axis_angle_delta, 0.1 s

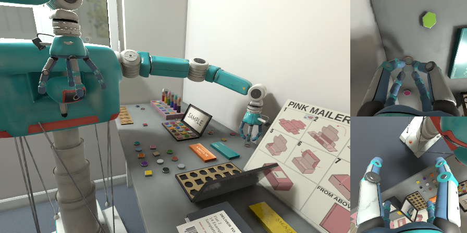R 288 25 306, 0 0 -100, 0 100 0, 126, tips 0 -73 123, 72 0 123, 0 72 123, -72 0 123. L 420 696 46, -1 1 -100, 47 -88 -1, 23, tips 0 17 124, 19 0 124, 0 -19 124, -18 0 125. Base. Camera 838 -38 402, -76 56 -33, 58 82 4

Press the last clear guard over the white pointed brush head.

right position: 0.0 0.0 0.0
left position: -0.1 -0.1 1.0; gripper: 0.7; thumb: 0.0 -1.1 -0.6; index: -1.6 0.0 -0.8; middle: 0.0 1.7 -0.9; ring: 1.7 0.0 -0.9
base: 0.0 0.0 0.0
